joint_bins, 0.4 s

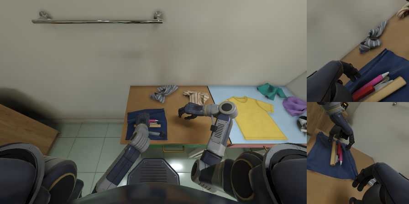R joints 21 8 6 103 54 -105 -75, 400 -188 873, 11 23 -97, 40 88 26, 20, tips 15 29 124, 24 64 125, 7 64 125, -10 40 66, -21 39 60. L joints -7 -16 -33 114 -43 -61 44, 380 45 835, 25 2 -97, -97 0 -25, 63, tips 15 -8 124, 23 -86 126, 6 -85 126, -10 -40 66, -21 -39 59. Torso joints 596. Base. Head 0 54. Camera 105 0 1447, 58 0 -81, 0 -100 0

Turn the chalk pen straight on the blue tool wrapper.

128 128 128 128 128 128 128 52 128 128 128 128 128 128 128 128 128 128 128 128 128 128 128 137 153 131 130 176 88 100 166 128 128 128 128 128 128 128 128 128 128 128 128 128 128 128 128 128 128 128 128 128
